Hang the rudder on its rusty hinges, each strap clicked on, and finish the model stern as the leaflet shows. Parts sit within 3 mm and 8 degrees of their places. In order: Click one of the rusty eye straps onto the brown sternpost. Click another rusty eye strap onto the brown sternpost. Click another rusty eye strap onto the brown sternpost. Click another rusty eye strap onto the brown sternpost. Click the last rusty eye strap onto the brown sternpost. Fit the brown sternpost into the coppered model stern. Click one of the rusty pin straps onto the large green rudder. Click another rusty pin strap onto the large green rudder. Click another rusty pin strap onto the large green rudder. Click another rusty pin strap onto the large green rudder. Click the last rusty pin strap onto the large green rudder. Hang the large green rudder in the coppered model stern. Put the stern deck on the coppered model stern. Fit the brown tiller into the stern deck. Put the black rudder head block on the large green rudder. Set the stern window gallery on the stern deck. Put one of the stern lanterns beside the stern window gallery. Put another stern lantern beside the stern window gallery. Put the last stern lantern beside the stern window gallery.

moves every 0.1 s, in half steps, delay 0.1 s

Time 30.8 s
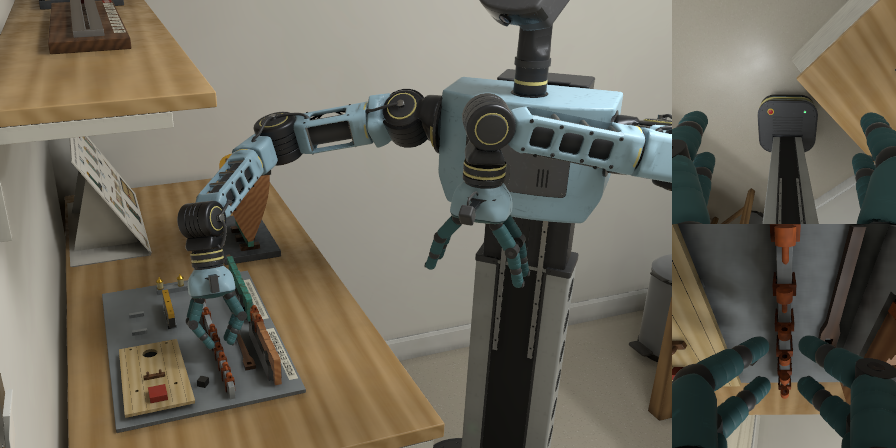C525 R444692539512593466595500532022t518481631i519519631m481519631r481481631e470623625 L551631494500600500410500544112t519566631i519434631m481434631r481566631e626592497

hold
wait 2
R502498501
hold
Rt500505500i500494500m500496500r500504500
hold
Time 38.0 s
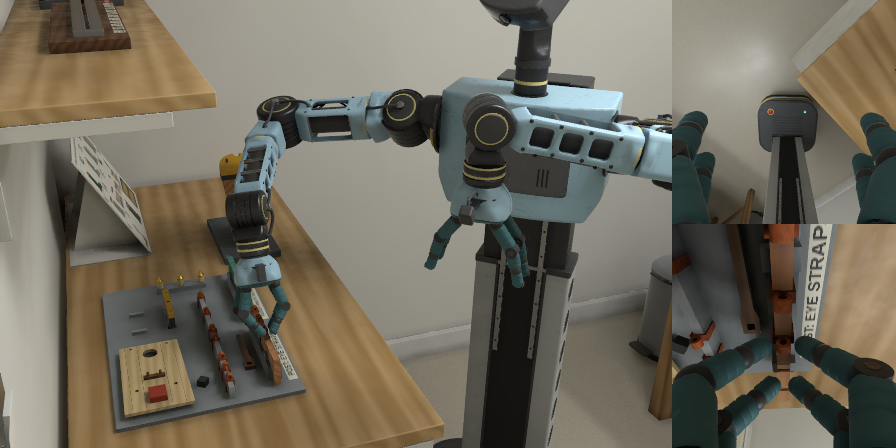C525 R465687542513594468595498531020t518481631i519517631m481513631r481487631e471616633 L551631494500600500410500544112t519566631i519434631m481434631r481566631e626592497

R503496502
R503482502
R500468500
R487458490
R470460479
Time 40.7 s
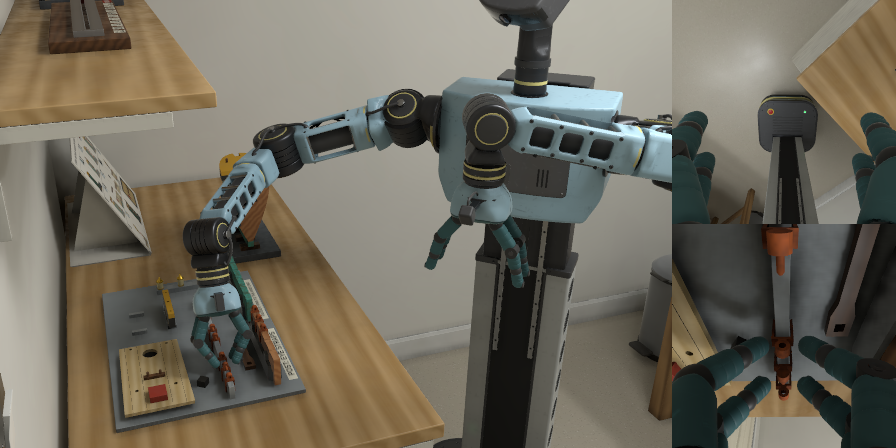C525 R447695530511593466595500531021t518481631i519519631m481519631r481481631e470627618 L551631494500600500410500544112t519566631i519434631m481434631r481566631e626592497

Rt500506500m500496500r500505500
Rt500506500i500496500m500496500r500505500
Rt500501500i500501500m500496500r500505500
Rm500496500r500505500
Rm500496500r500505500
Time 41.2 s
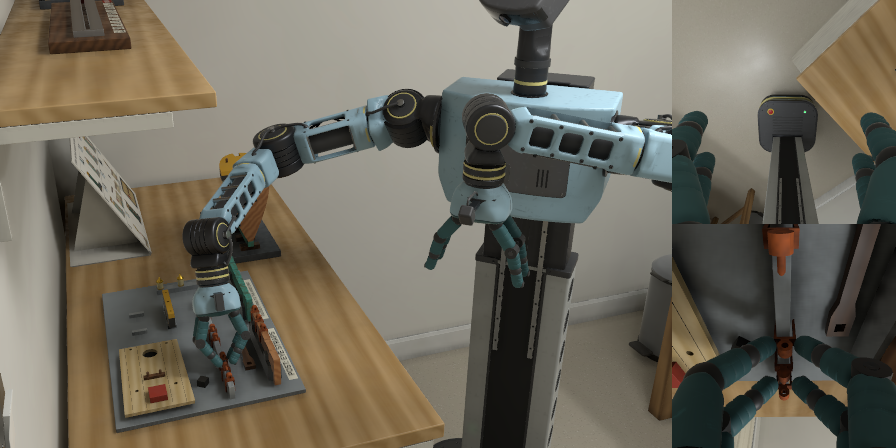C525 R447695530511593466595500531013t518487632i519516631m481514631r481487631e470627618 L551631494500600500410500544112t519566631i519434631m481434631r481566631e626592497

Rm500496500r500505500
Rm500496500r500505500
Rm500496500
Rt500505498i500495498m500495498r500506497
Rt500507497i500492497m500492496r500509495
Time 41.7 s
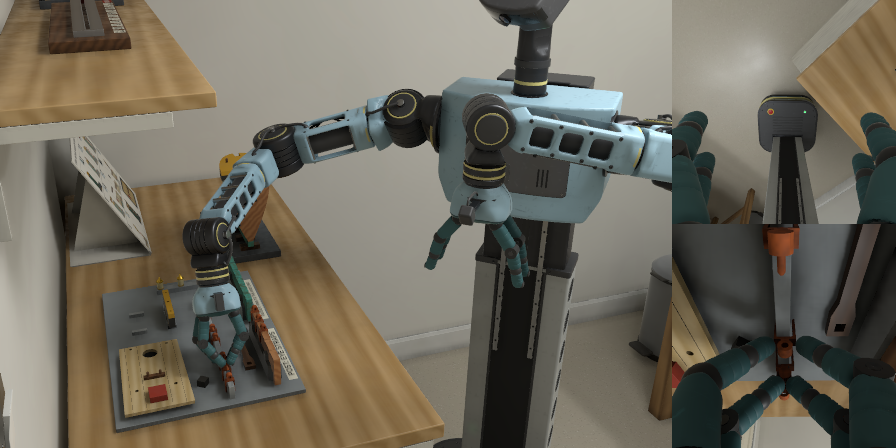C525 R447695530511593466595500531015t518486632i519517631m481509631r481493632e470627618 L551631494500600500410500544112t519566631i519434631m481434631r481566631e626592497

R502488501t500507497i500492497
R503470502i500493498r500507497
R503446502i500495499
R504420501t500505499i500494499m500493497r500508497
R525412504i500492498m500491497r500509496
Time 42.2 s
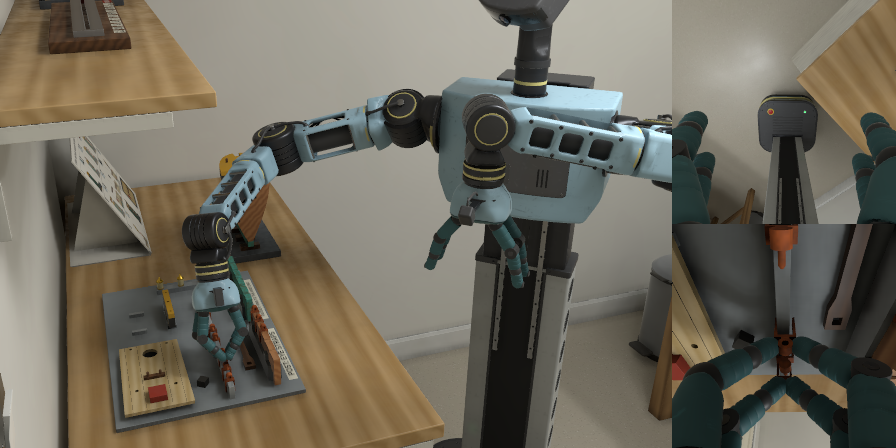C525 R447692531511593466595500531008t518489630i519513630m481507630r481495630e470625619 L551631494500600500410500544112t519566631i519434631m481434631r481566631e626592497

R560420511t500506498i500491497m500490496r500511495
R592442516t500507497i500489495m500488495r500512494
R611466520t500508497i500488495m500487494r500514494
R602492519t500509496i500486494m500486493r500515492
R576512513i500486494m500485492r500516492
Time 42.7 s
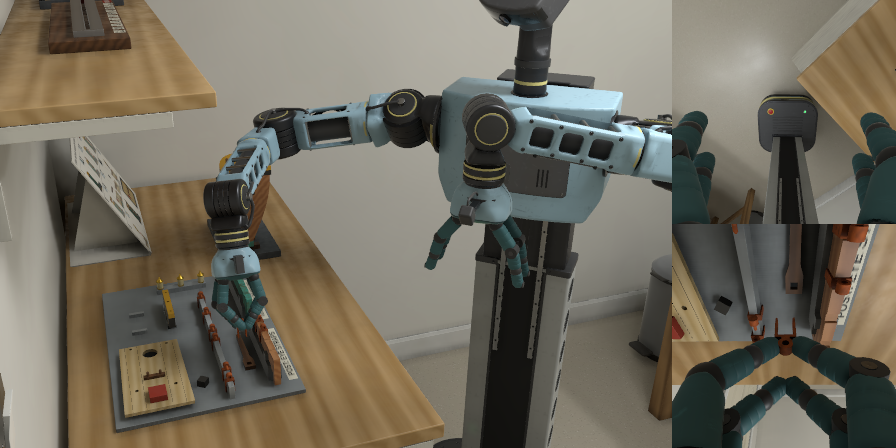C525 R456678532510593465595501531006t518490630i519513630m481507630r481496630e469619626 L551631494500600500410500544112t519566631i519434631m481434631r481566631e626592497

R543520506t500510496i500484493m500483492r500517491
R520516503t501511496i500483492m500482491r500518490
Rm500483491r500517490
Rt500508497i500487494m500486493r500514493
hold
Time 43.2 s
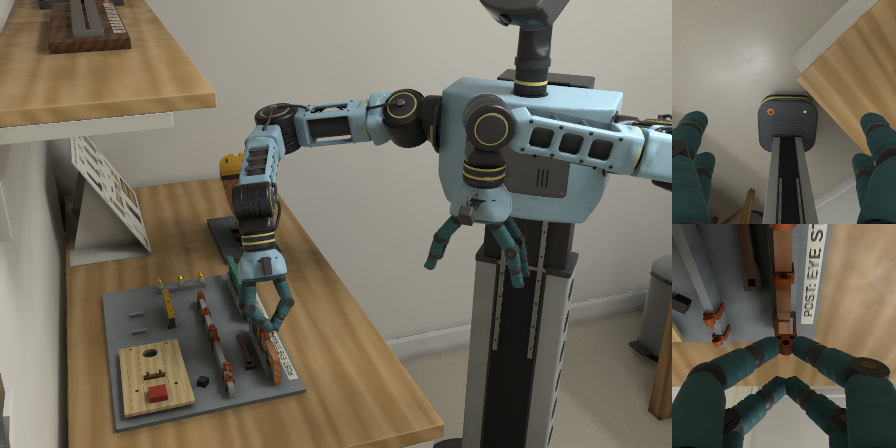C525 R468680534511593466595500531006t519491630i519513630m481507630r481496630e470618628 L551631494500600500410500544112t519566631i519434631m481434631r481566631e626592497

hold
R503502500499498502500
R501508498498496503500
R501518498
R502526501
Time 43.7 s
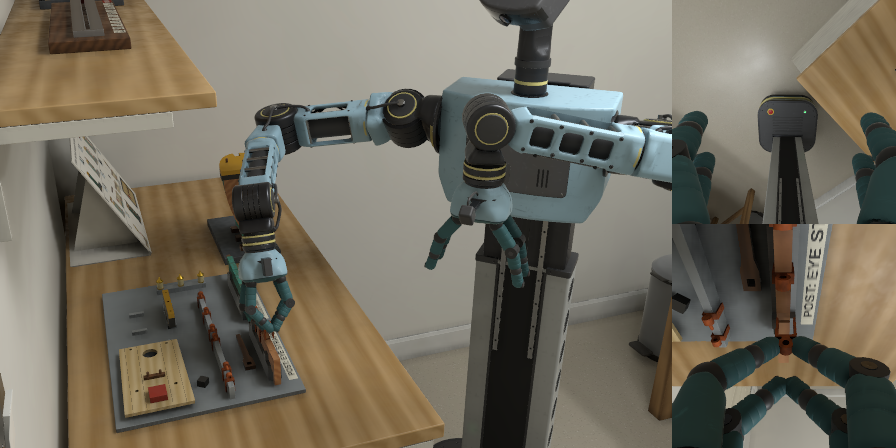C525 R468680534511593465595501532006t518491631i519513630m481507630r481496631e470618628 L551631494500600500410500544112t519566631i519434631m481434631r481566631e626592497

R503530502
R504530501
R504528501
R503524500
R502520501
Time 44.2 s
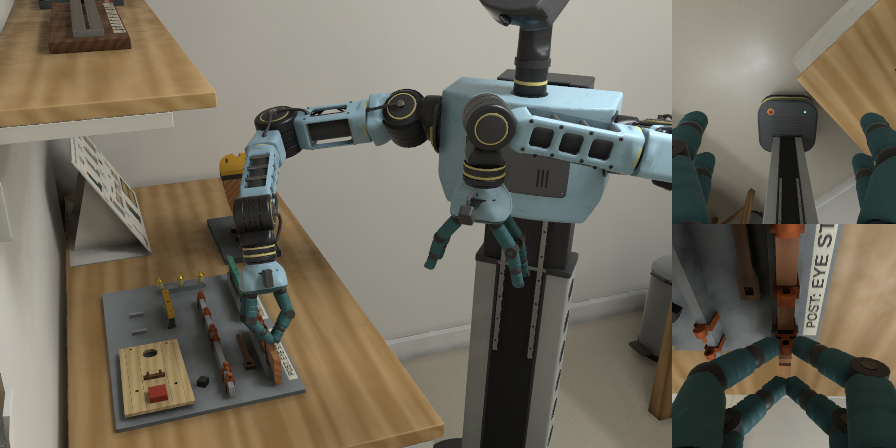C525 R468687533511593465594502533006t518491631i519513630m481507630r481496631e470620628 L551631494500600500410500544112t519566631i519434631m481434631r481566631e626592497

R503520502t500509496i500485493m500485492r500516491
R502522501t501511495i500482492m500482490r500519489
Rt501513494i500480491m500479488r500522487
R502512501t501516492i500478489m500476485r500524484
R502502501t501518491i500475487m500473483r500527482
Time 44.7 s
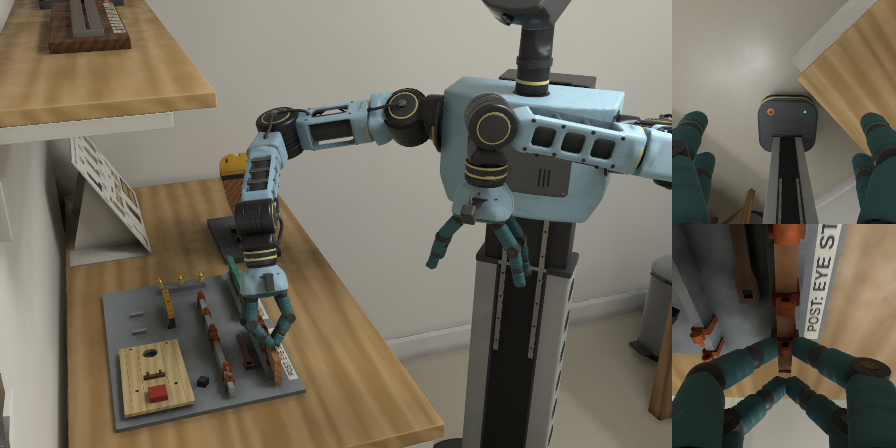C525 R468688533510593465594502533005t518491630i519512629m481507630r481496631e470621627 L551631494500600500410500544112t519566631i519434631m481434631r481566631e626592497

R502494501t501519489i500472484m500471480r500529479
R503486502
R502484504t500519490
R503486502t500516492i500475487m500474484r500526483
Rt500510496i500483493m500482491r500518490
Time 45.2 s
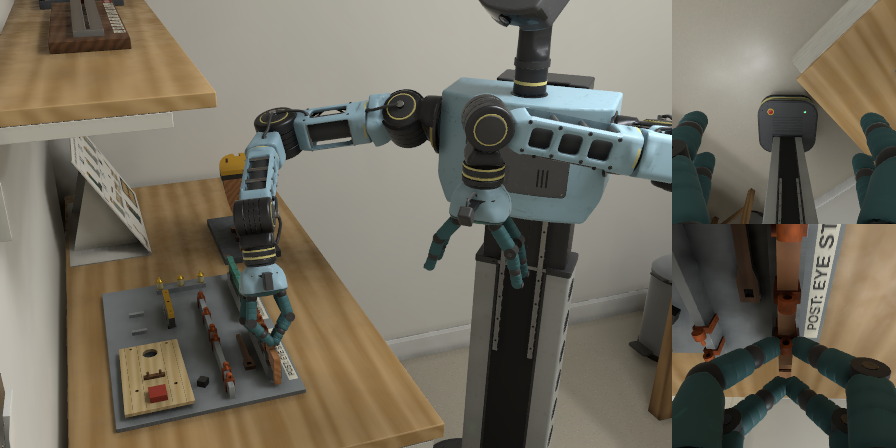C525 R468687533511593465594502533005t519491629i519512629m481506630r481497630e470620628 L550631494500600500410500544112t519566631i519434631m481434631r481566631e626592497

Rt500507498i500487495m500487494r500513493
hold
Rt500508497m500486493
Rt500509496
R503500502
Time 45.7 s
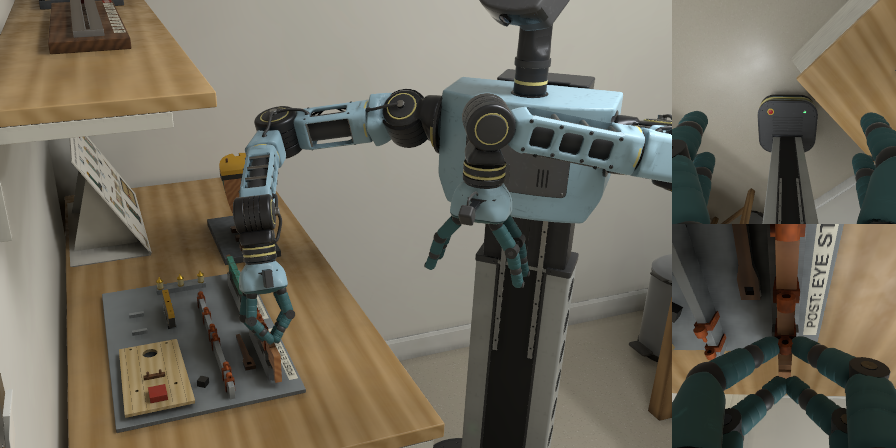C525 R468686533511593465594502533006t518490630i519512630m481507631r481496631e470620628 L551631494500600500410500544112t519566631i519434631m481434631r481566631e626592497

R503506502
R503508502
hold
R502502501
hold
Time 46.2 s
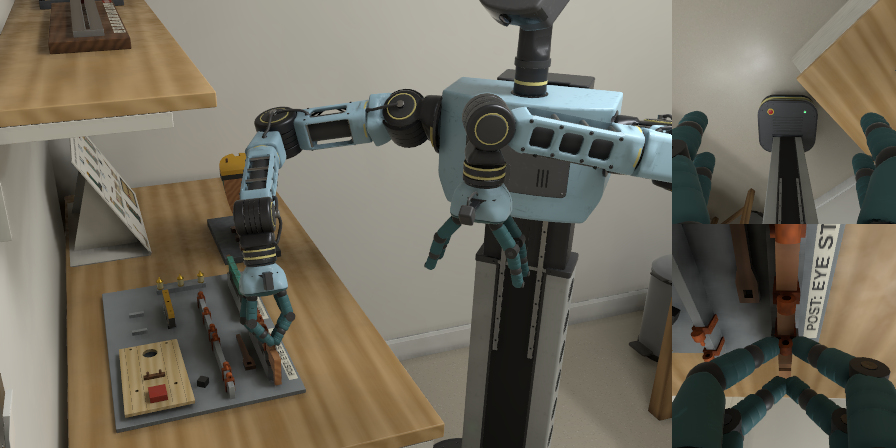C525 R468687534511593465594502533006t518490630i519512630m481507631r481496631e470620628 L551631494500600500410500544112t519566631i519434631m481434631r481566631e626592497

hold
Rt500505498i500493497m500492496r500508496
Rt500501500i500499500m500499500r500501500
Rt500498500i500502500m500502500r500498500
Rt500496500i500504500m500504500r500496500
Rt500492500i500508500m500510500r500488500
Rt500490500i500510500r500488500
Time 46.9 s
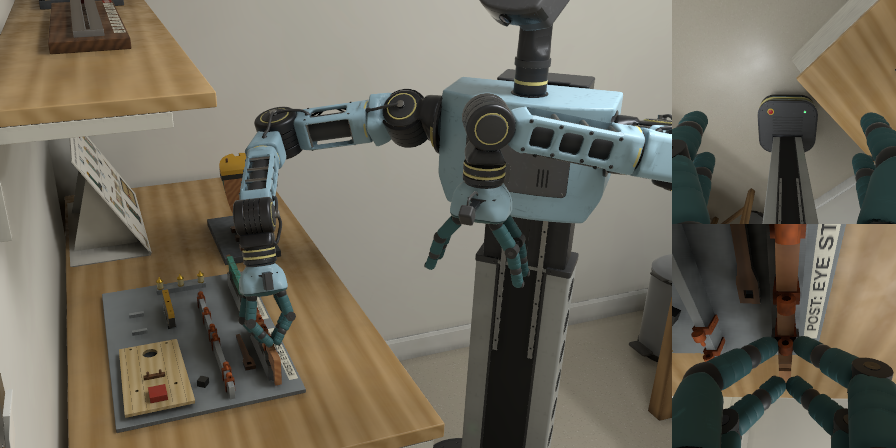C525 R468687534511593465594502533012t518487630i519515630m481510631r481493631e470620628 L551631494500600500410500544112t519566631i519434631m481434631r481566631e626592497

Rt500494500i500506501r500490500
Rt500498500i500500501m500504500r500494500
R504490501i500497501
R504474501
R498460493i500498500
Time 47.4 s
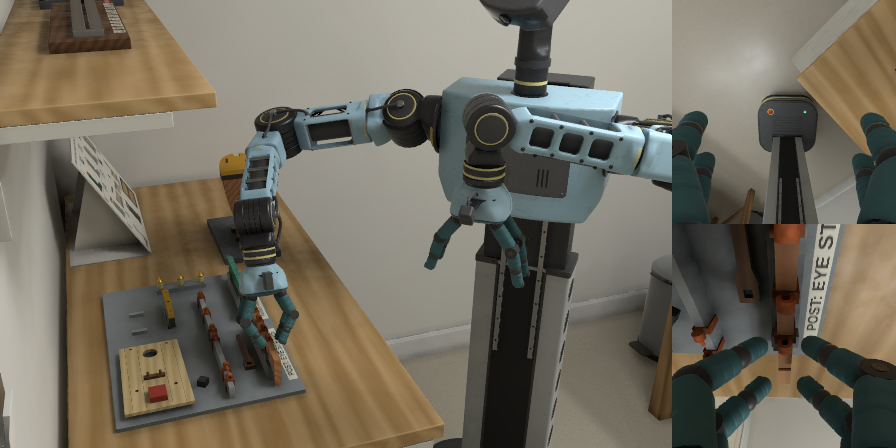C525 R468687534511593465594502533024t518480631i519521631m481518631r481482631e470620628 L551631494500600500410500544112t519566631i519434631m481434631r481566631e626592497

R484458478
R466468456501500498500
R446486430501502498500
R434504416501502498500
R434520416501502498500
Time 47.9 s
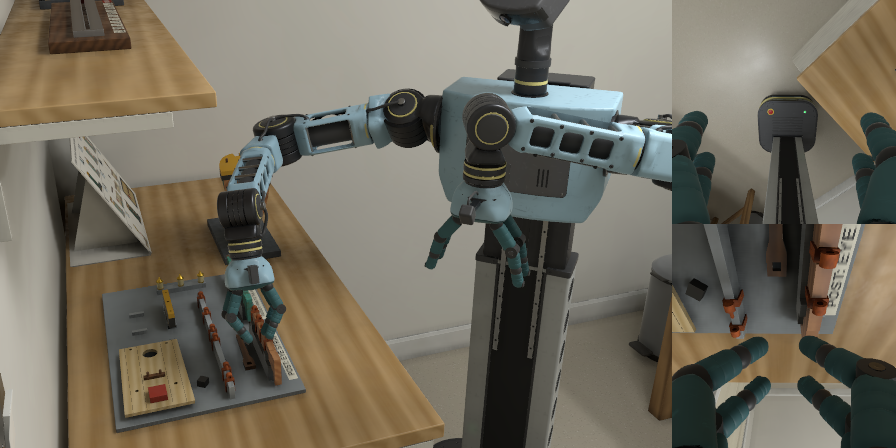C525 R461681526512593465594500533022t518481631i519519631m481519631r481481631e469623622 L551631494500600500410500544112t519566631i519434631m481434631r481566631e626592497

R447528431503502500500
R468536457502502501500
R486532479
R496522495
hold
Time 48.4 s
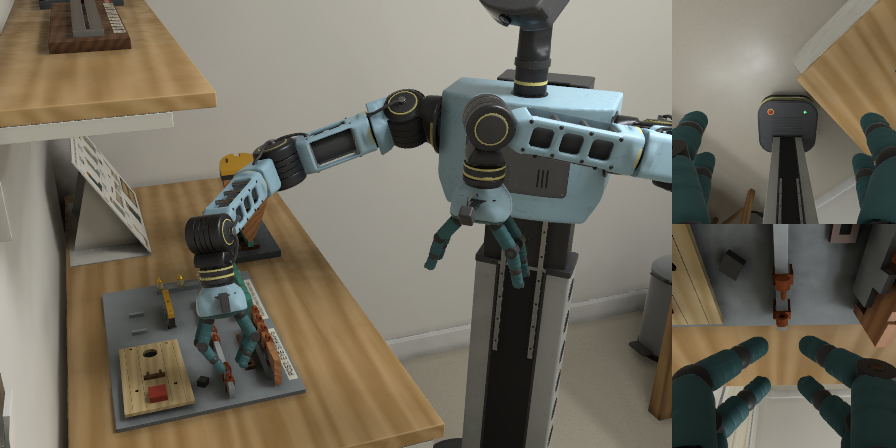C525 R452687514513593467595499532022t518481631i519519631m481519631r481481631e471630605 L551631494500600500410500544112t519566631i519434631m481434631r481566631e626592497

hold
hold
hold
R504514501
R503528502499500502500
R503540502
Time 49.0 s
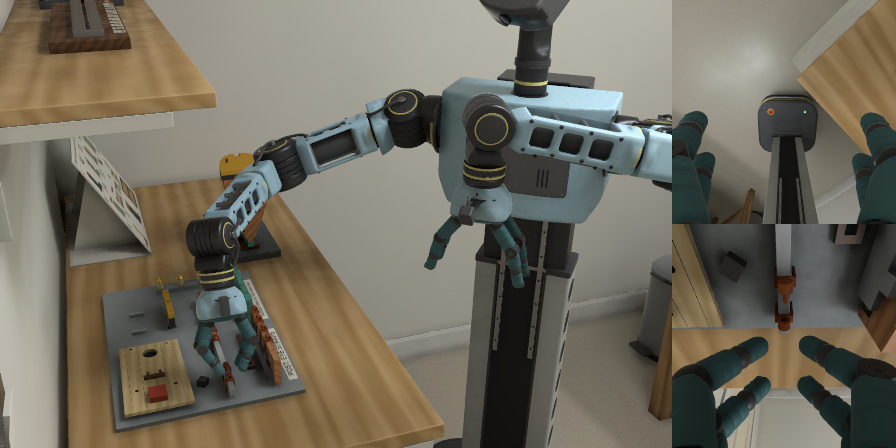C525 R452688514512593466595499532022t518481631i519519631m481519631r481481631e471630605 L551631494500600500410500544112t519566631i519434631m481434631r481566631e626592497

R503538502
R503526502
hold
hold
hold
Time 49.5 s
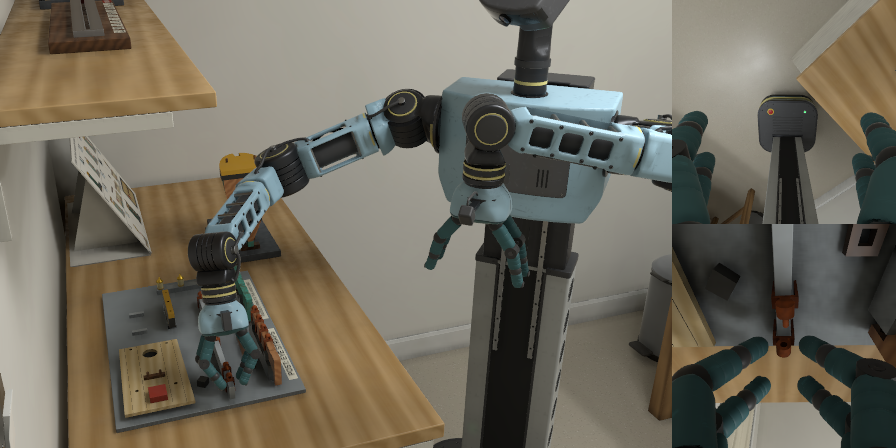C525 R452695514512593466595500532022t518481631i519519631m481519631r481481631e472633605 L551631494500600500410500544112t519566631i519434631m481434631r481566631e626592497

hold
R503498500t500504501i500495500m500495500r500505500
hold
Rt500504500i500495500m500495500r500505500
Rt500506500i500495500m500495500r500505500
Rt500506500i500495500m500495500r500505500
